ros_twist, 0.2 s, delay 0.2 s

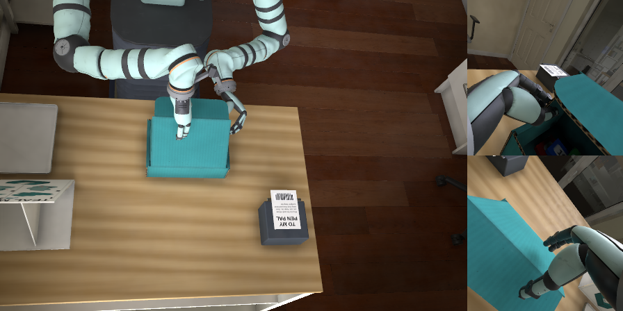R 495 42 190, -32 -1 -95, 95 2 -32, 75, tips 13 -4 105, 18 83 106, 3 83 106. L 485 182 113, 87 -37 -32, -38 -93 4, 0, tips 15 -31 104, 18 -44 106, 4 -43 105. Base. Camera 1066 -64 1221, -40 21 -89, 7 98 19

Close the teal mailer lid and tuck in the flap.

right_twist: {linear: {x: -0.035, y: -0.006, z: -0.043}, angular: {x: 0.01, y: -0.03, z: -0.11}}
right_gripper: {position: 0.075}
right_thumb: {thumb_x: 0.000, thumb_y: 0.000, thumb_z: 0.000}
right_index: {index_x: 0.000, index_y: 0.000, index_z: 0.000}
right_middle: {middle_x: 0.000, middle_y: 0.000, middle_z: 0.000}
left_twist: {linear: {x: -0.003, y: 0.004, z: 0.004}, angular: {x: 0.00, y: 0.00, z: 0.00}}
left_gripper: {position: 0.001}
left_thumb: {thumb_x: 0.005, thumb_y: 0.032, thumb_z: 0.010}
left_index: {index_x: 0.005, index_y: -0.025, index_z: 0.005}
left_middle: {middle_x: 0.000, middle_y: -0.015, middle_z: 0.005}
cmd_vel: {linear: {x: 0.000, y: 0.000}, angular: {z: 0.00}}
